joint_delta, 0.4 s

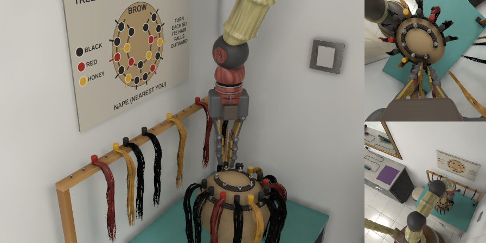R joints -4 32 41 83 0 25 -134, 587 37 986, -1 0 -100, 68 73 -1, 12. Torso joints 477. Base. Camera 15 746 1543, 64 -62 -45, -70 -72 0

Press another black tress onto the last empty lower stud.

R500500499500499501501515
